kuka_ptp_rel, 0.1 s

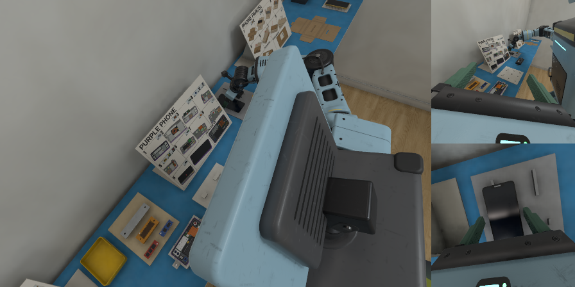R joints 115 77 -114 87 -97 50 25, 515 -569 879, 36 -7 -93, -19 -98 0, 83. L joints 27 48 40 123 -50 86 -42, 340 329 1188, 29 -94 -16, -95 -26 -16, 110. Torso joints 448. Base. Camera 218 132 1760, 26 -43 -87, -92 -37 -10

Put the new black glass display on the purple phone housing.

R: PTP_REL {A1 -0.39, A2 -0.14, A3 -0.09, A4 -0.18, A5 -0.03, A6 -0.48, A7 0.06}
R: GRIP(78.3)
